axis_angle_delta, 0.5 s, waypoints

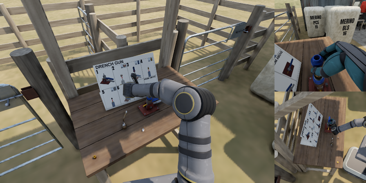R 599 -18 174, 71 -13 -69, -19 -98 -1, 21, tips 12 21 105, 18 54 105, 3 56 105. Base. Camera 23 148 710, 72 -11 -68, -15 -99 0

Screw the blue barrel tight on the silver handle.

position: -0.3 0.2 0.0; rotation: -0.03 0.02 -1.00 26.2; gripper: 0.6; thumb: 0.5 2.5 -0.9; index: -0.1 -1.6 -0.6; middle: 0.0 -0.7 -0.3
base: 0.0 0.0 0.0
